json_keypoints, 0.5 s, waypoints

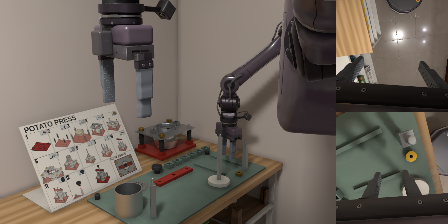R 309 -532 86, 0 0 -100, -71 70 0, 42. L 377 279 482, 0 0 -100, -78 62 0, 110. Base. Camera 147 789 615, 29 -92 -26, -96 -29 -1
{"right": {"points": [308.5, -531.7, 206.5, 330.8, -553.5, 86.6, 286.8, -510.4, 86.4]}, "left": {"points": [376.8, 278.6, 602.4, 326.0, 319.0, 482.4, 427.8, 238.1, 482.5]}, "base": [0.0, 0.0, 0.000]}

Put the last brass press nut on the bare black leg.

{"right": {"points": [258.4, -512.7, 182.8, 288.3, -518.7, 62.7, 227.9, -506.5, 62.8]}, "left": {"points": [376.9, 277.0, 602.7, 326.2, 317.6, 482.7, 427.9, 236.7, 482.7]}}
